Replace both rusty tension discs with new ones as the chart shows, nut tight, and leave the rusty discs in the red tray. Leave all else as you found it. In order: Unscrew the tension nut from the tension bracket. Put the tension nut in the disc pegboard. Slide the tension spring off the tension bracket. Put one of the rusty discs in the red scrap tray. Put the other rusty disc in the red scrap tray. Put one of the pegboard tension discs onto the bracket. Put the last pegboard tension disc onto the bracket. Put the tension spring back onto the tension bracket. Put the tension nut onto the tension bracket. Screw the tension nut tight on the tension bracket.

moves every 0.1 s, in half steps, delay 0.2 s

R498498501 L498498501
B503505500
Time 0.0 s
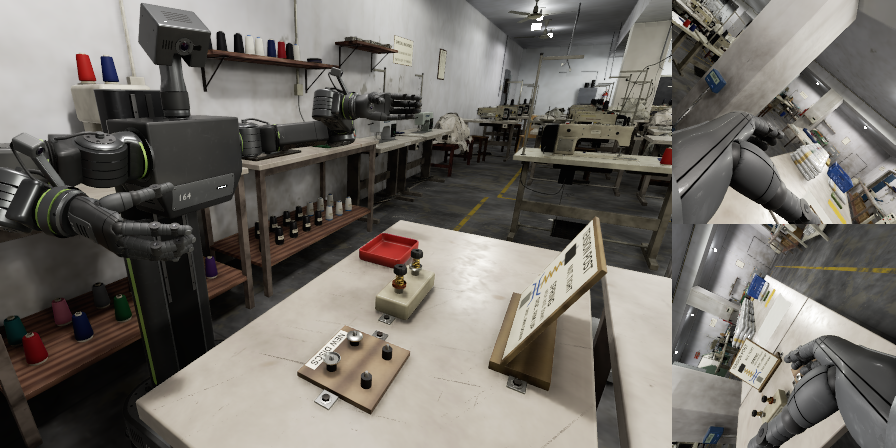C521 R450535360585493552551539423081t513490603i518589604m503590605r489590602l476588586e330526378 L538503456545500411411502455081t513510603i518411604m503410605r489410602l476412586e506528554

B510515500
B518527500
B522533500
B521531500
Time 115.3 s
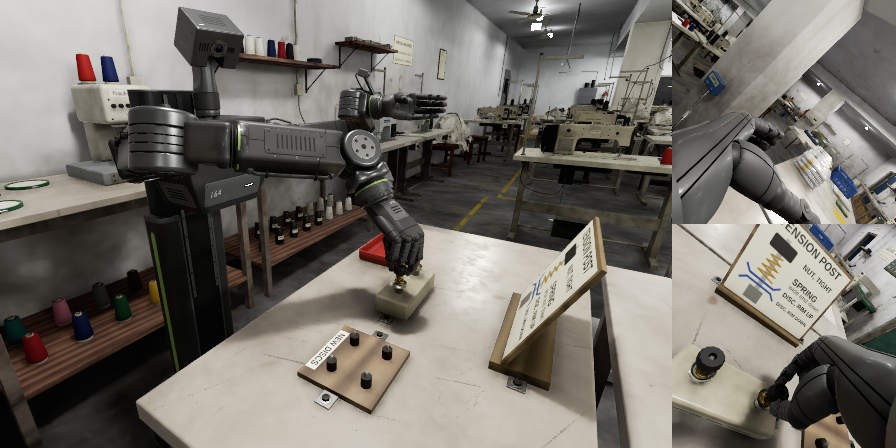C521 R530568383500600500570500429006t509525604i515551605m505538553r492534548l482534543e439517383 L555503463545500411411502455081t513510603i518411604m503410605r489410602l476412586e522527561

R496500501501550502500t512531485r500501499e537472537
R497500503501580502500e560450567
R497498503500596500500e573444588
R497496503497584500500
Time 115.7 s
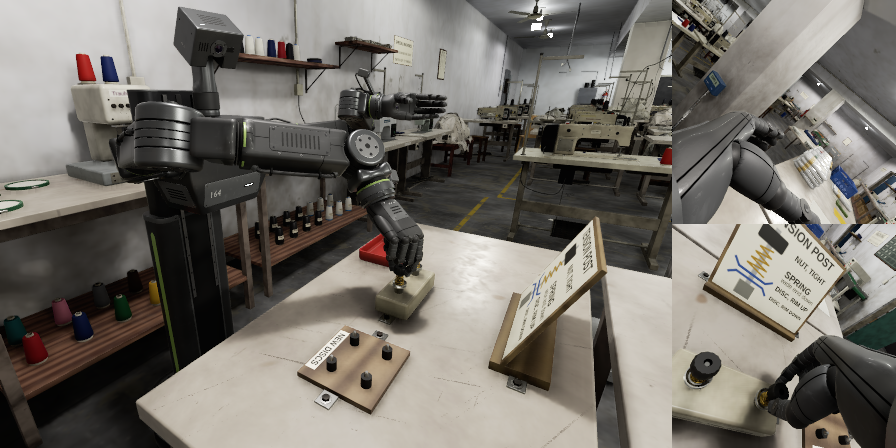C521 R530568382500600501558501419007t511525604i514551605m505538553r491535547l482535543e441516385 L555503463545500411411502455081t513510603i518411604m503410605r489410602l476412586e522527561

R498496501497554500500
hold
hold
R496498501t514531485
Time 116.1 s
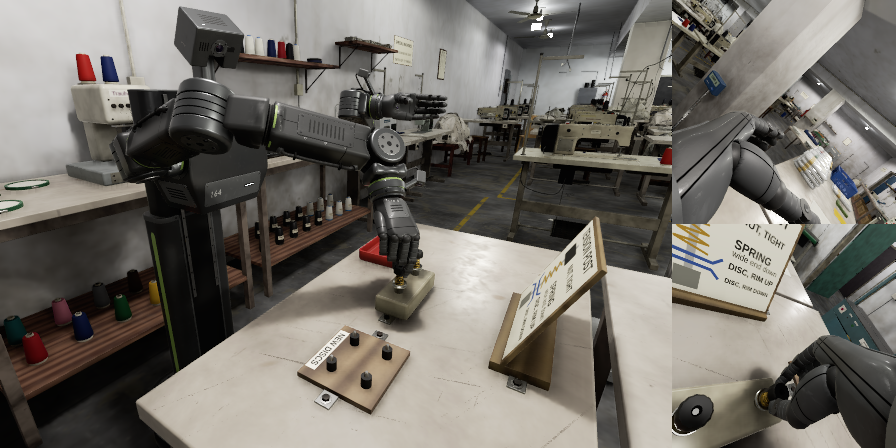C521 R530568382500600500520500402006t509526604i514551605m505538553r492536547l482535543e450509396 L555503463545500411411502455081t513510603i518411604m503410605r489410602l476412586e522527561

hold
Rt512524490i503478490
Rt504508498i500492498
R496498501500500500500t500499500i500501500
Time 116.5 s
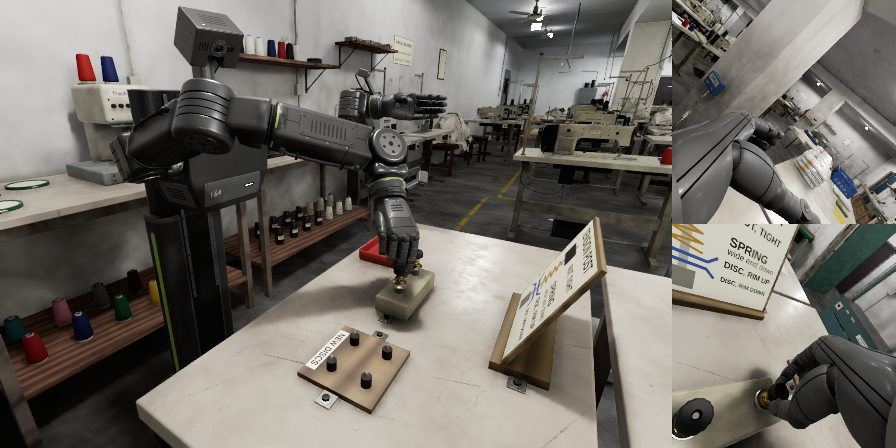C521 R530568382500600500518500402007t510525604i514551605m505538553r492536547l482535543e451509397 L555503463545500411411502455081t513510603i518411604m503410605r489410602l476412586e522527561

R496498501500498500500t500499500
Rt500498500i500501500
R497498500502496499500t500498500i500501500
R497498500502492499500t501494500i500505500m500500501r500499501l500500501e498494501
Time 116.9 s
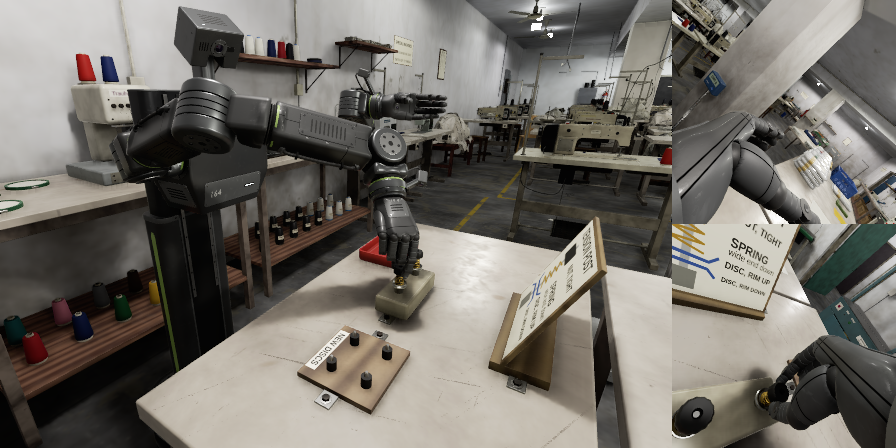C521 R530568383500600500519500402010t509524604i514554606m505538553r492536547l482535543e451509397 L555503463545500411411502455081t513510603i518411604m503410605r489410602l476412586e522527562

R497498500500466500500t502494500i499508499m500499505r500498503e482484489
R497498500500438500500t503495500m500500505r500499505l500499503
R497498500500414500500i499503500m500500505r500499504l501498505
R496500498502402499500m500500505
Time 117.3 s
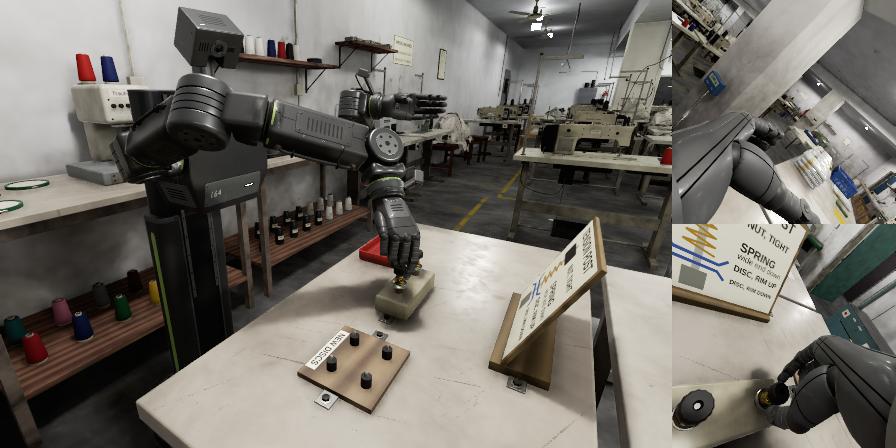C521 R530568383500600500530500404018t510518604i514560605m505537555r492534549l482535543e450507396 L555503464545500411411502455081t513510603i518411604m503410605r489410602l476412586e522527561

R496500498502396499500t501500501r500500502l500500503
R497498500500394497500m500500503r500500502l500500501
R497498500500394497500m500500502l500500501
R497498500500400497500r500500502l500500501
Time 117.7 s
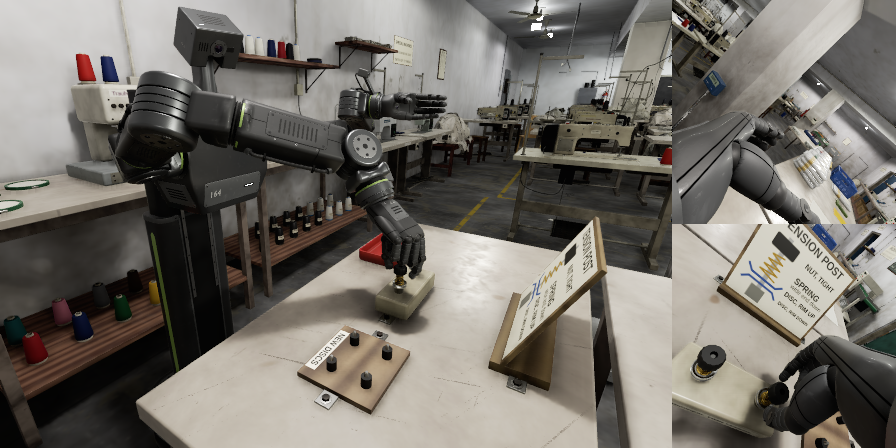C521 R530568383499600500576501435020t512517604i513562605m505537561r492534552l482533548e440507387 L555503463545500411411502455081t513510603i518411604m503410605r489410602l476412586e522527561

R497496497500428497500l500500501
R497498497500460497500r500500502
hold
hold
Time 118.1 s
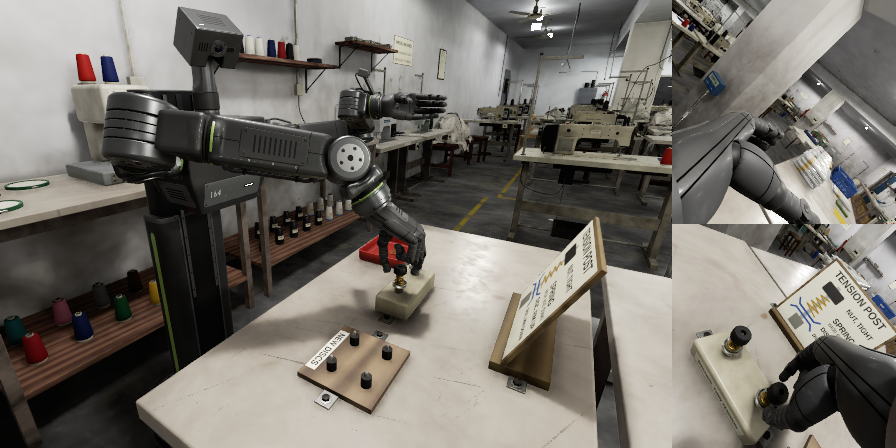C521 R530568383500600500598500481019t512517605i513562605m505537562r492534555l482533549e433513380 L555503463545500411411502455081t513510603i518411604m503410605r489410602l476412586e522527561

Rl501500501
hold
Rt501506500i500495500
R498498501500502500500
R498498501500504500500t500506500i499495500
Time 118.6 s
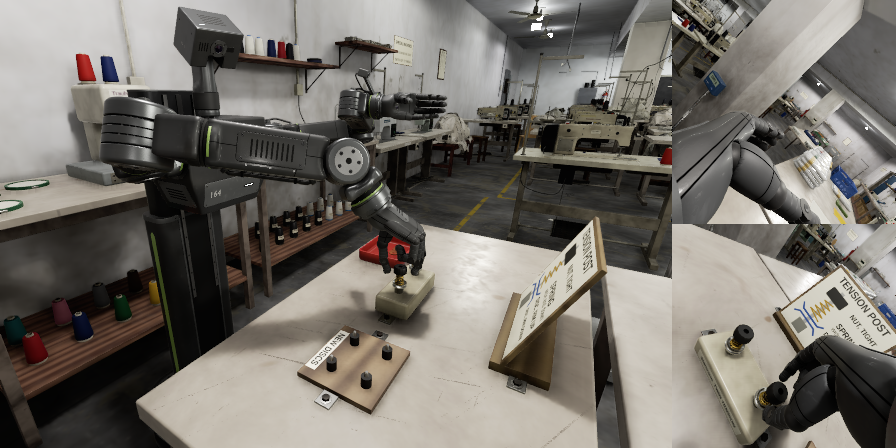C521 R530568382500600500599500485019t512517605i513562605m505537562r492534556l482533550e432514379 L555503463545500411411502455081t513510603i518411604m503410605r489410602l476412586e522527561

Rt500505500i500495500
R498498501500504500500t500500499i500495500
Ri500494500
R498500501500504500500i500494500
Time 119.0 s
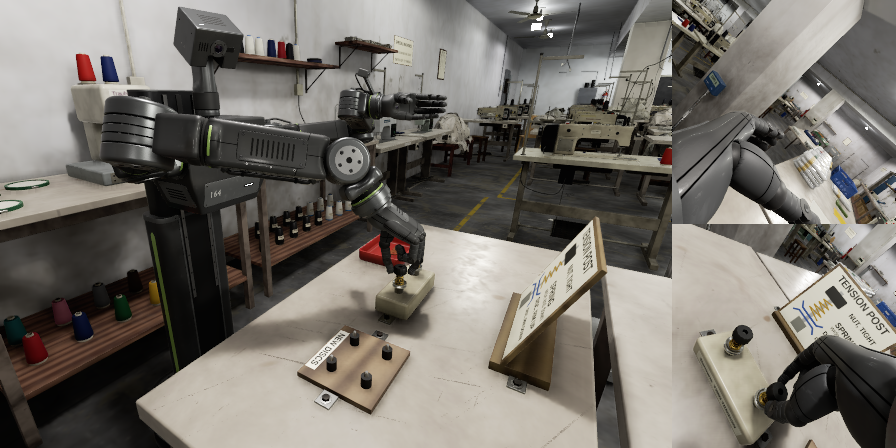C521 R530568382500600500599500483011t513523605i513555606m505537562r492534556l483533550e433514380 L555503463545500411411502455081t513510603i518411604m503410605r489410602l476412586e522527561

Rt501508498i501494498
R496498501500518500500t502521494i503483493m500500498r500500498l500500498e508484509
R496498501500544500500t503531488i505474486m500500497
R496498501500572500500t504532486i506471484r500500497l500500498
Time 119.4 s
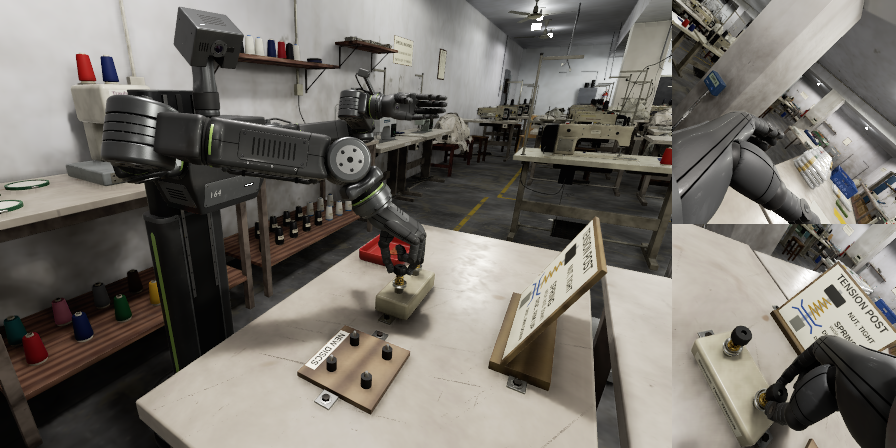C521 R530568383500600500598500481009t513523604i513552606m505537563r492534556l483533550e433514380 L555503463545500411411502455081t513510603i518411604m503410605r489410602l476412586e522527561

R498498501500590500500m500500497l500500498
R497498500499580498500m500500497r500500498
R496496498497552500500t509530486r500500498l500500498
R496496498t512530486m500500497r500500498
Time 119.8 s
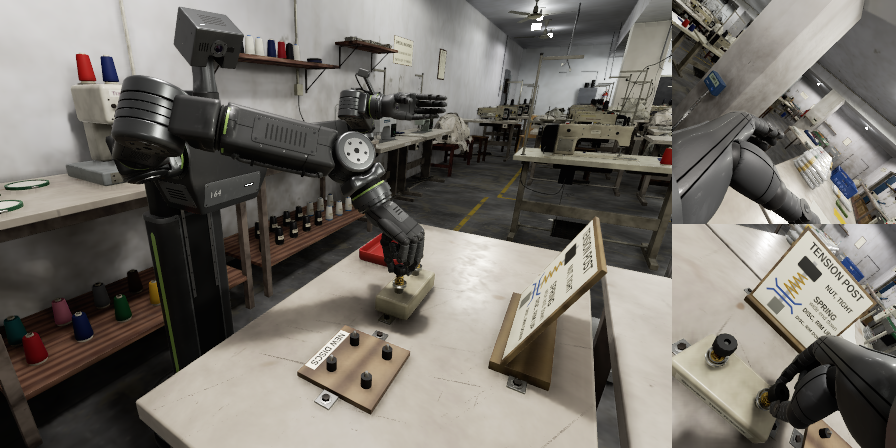C521 R530568383500600501583501444006t507526604i514551605m505537559r492534553l482533547e436508384 L555503463545500411411502455081t513510603i518411604m503410605r489410602l476412586e522527561

hold
Rt515530486m500500498r500500498l500501498
R496496498500502500500m500500498r500500498
hold
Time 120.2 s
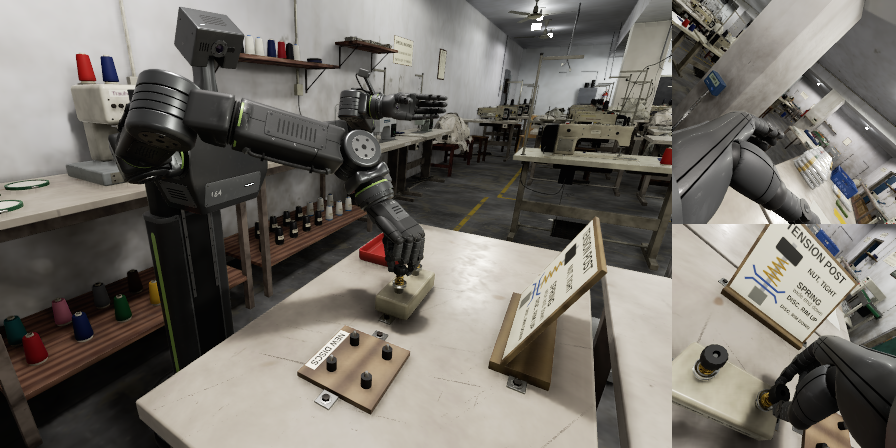C521 R531568383500600500573500432005t505526603i514551605m505537556r492534551l482534546e439506387 L555503463545500411411502455081t513510603i518411604m503410605r489410602l476412586e522527561

Rt516531485i505472485m500500498r500501498l500501498
Rt513524491i503478490
Rt504509498i500492497m500500501r500500501l501500500
R494498500502500499500t500499500i501500500m500500501r500499501l500500501
R493498498502502496500t500499500i501501500
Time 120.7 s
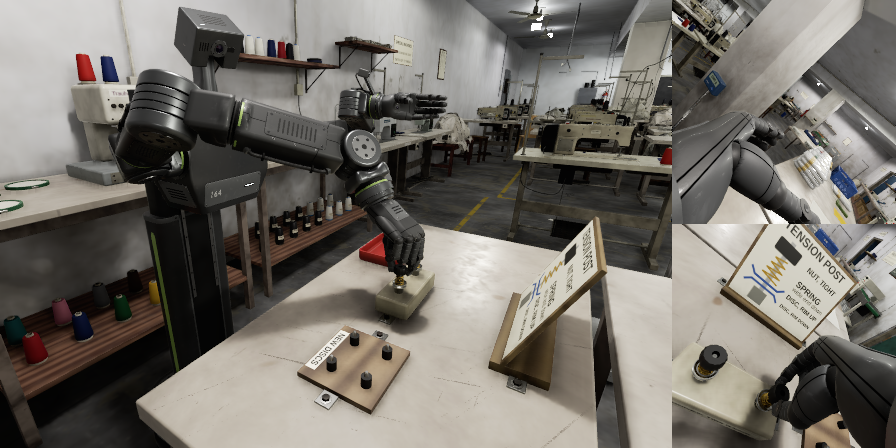C521 R531568383500600500573500431006t506526603i514551605m505537553r492534548l482535543e440506387 L555503463545500411411502455081t513510603i518411604m503410605r489410602l476412586e522527561

Rt501498500i501501500l500500501
R496498498502502496500t501498500i500501500
Rt501494500i499505500m500500501r500500501
R497490500t504491500i498511499m500500504r500500503l500498502
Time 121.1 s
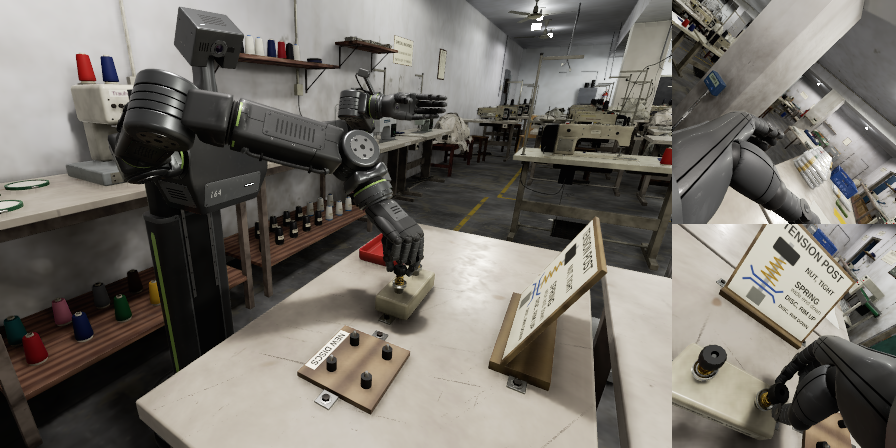C521 R530568383501600501572499431009t505524604i515554605m505537554r492533549l482535544e439506387 L555503463545500411411502455081t513510603i518411604m503410605r489410602l476412586e522527561

R496480501503502497500t505493501i498511500m500500505l500499503
R493462498506504492500t505496501i499506500m500500505l500500503
R486450496511508482500i499501500m500500504r500500502l500500502
R477446491516512476500t502500500m500500503
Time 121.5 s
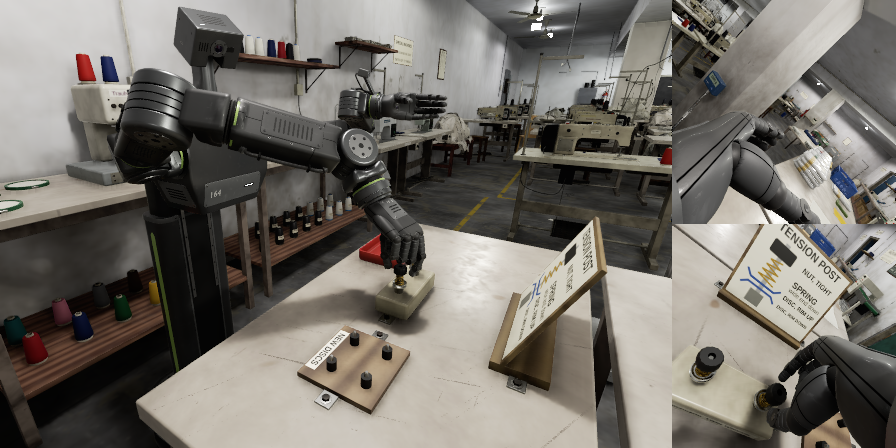C521 R530567383503600501572499430021t509516604i513563605m505537558r492533552l482533546e438506386 L555503463545500411411502455081t513510603i518411604m503410605r489410602l476412586e522527561

R468446488519516470500r500500502l500500501
R461454486522518468500t501500500l500500501
R459460483522520465500r500501502l500499502
R457468484522518465500
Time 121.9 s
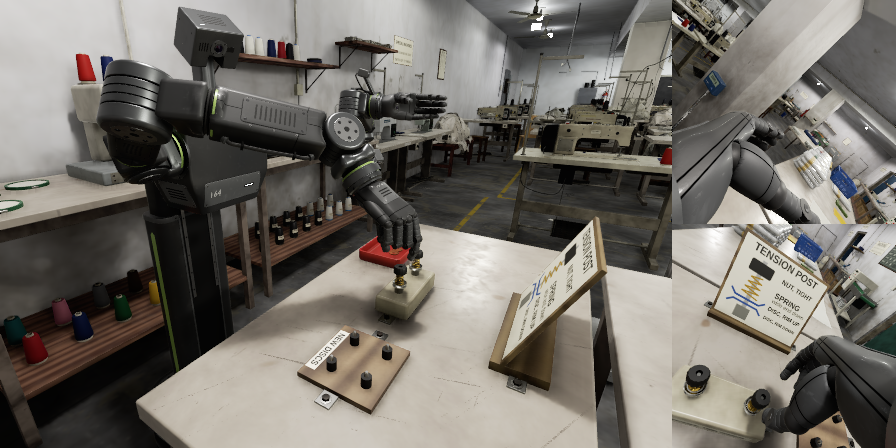C521 R528558382515598509567496426023t512515604i513564605m505537562r492533553l482534548e431503383 L555503463545500411411502455081t513510603i518411604m503410605r489410602l476412586e522527561

R454470484522518465500e426508469
R453474482522518465500
R450476482524518463500
R447476482522518465500
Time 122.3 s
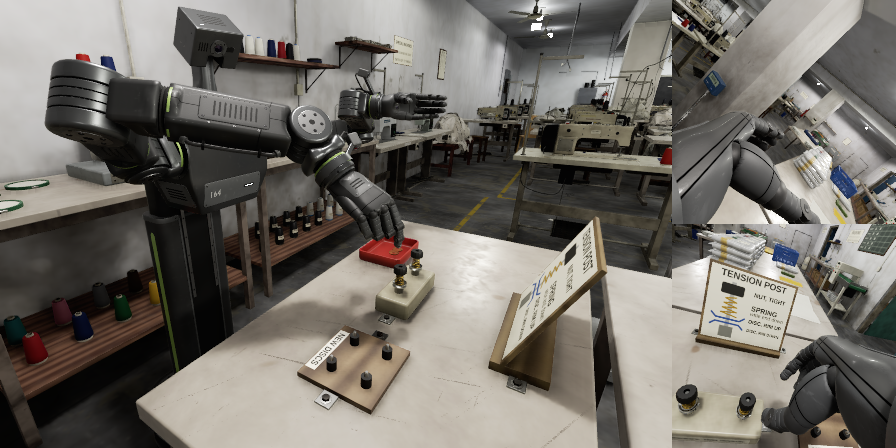C521 R522552379536591518557493418023t512515604i512564605m505537562r492534555l482533550e418504376 L555503463545500411411502455081t513510603i518411604m503410605r489410602l476412586e522527561

R445478482524518466500
R447480482521516469500
R452484484518514474500
R467488489
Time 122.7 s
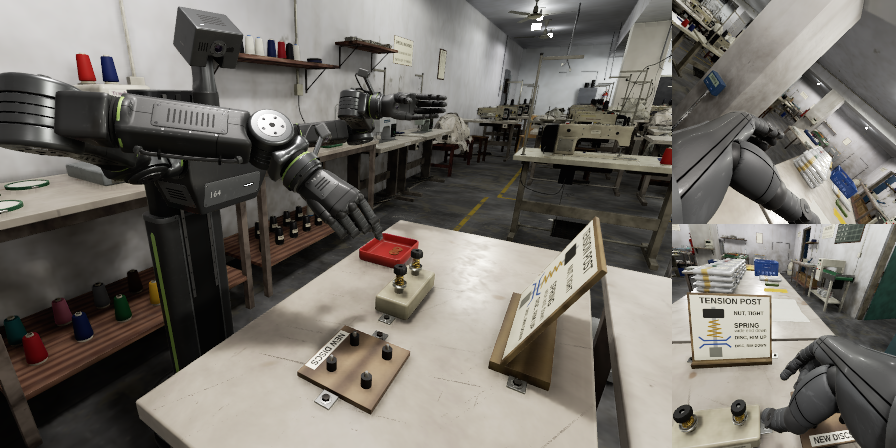C521 R514548376557579524547494412023t512515604i512564605m505537562r492534555l482533550e404508372 L555503463545500411411502455081t513510603i518411604m503410605r489410602l476412586e522527561

hold
hold
hold
hold
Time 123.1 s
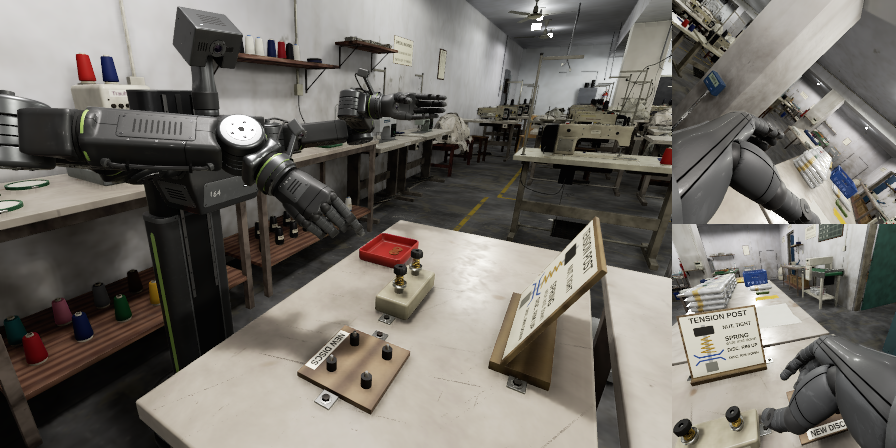C521 R508545374567570526541496409023t512515604i512564605m505537562r492534555l482533550e395513370 L554503463545500411411502455081t513510603i518411604m503410605r489410602l476412586e522527561

hold
hold
hold
hold
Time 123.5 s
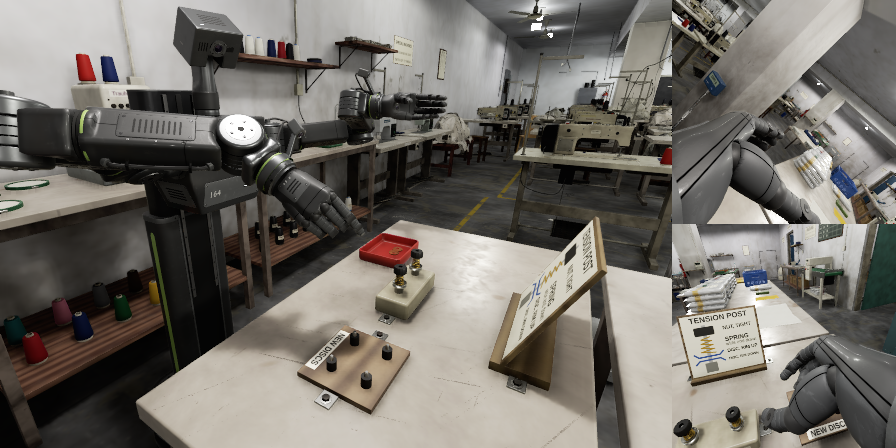C521 R508545374566570526541496409023t512515604i512564605m505537562r492534555l482533550e395513370 L555503463545500411411502455081t513510603i518411604m503410605r489410602l476412586e522527561

hold
hold
hold
hold
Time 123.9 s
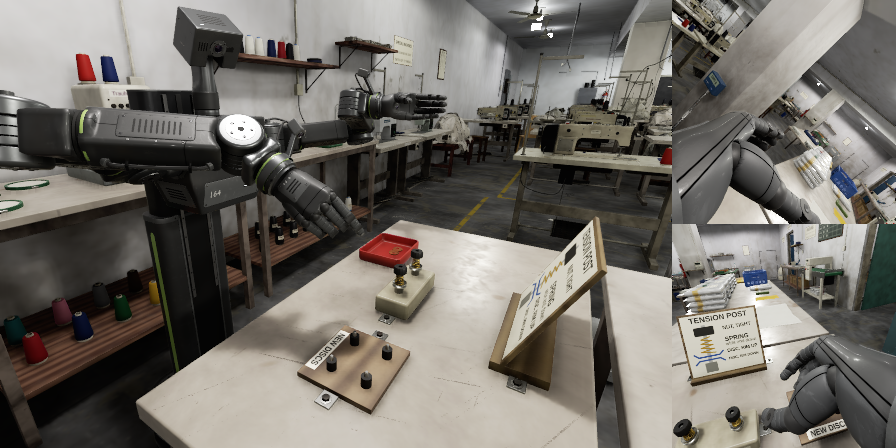C521 R508545374566570526541496409023t512515604i512564605m505537562r492534555l482533550e395513370 L555503463545500411411502455081t513510603i518411604m503410605r489410602l476412586e522527561

done
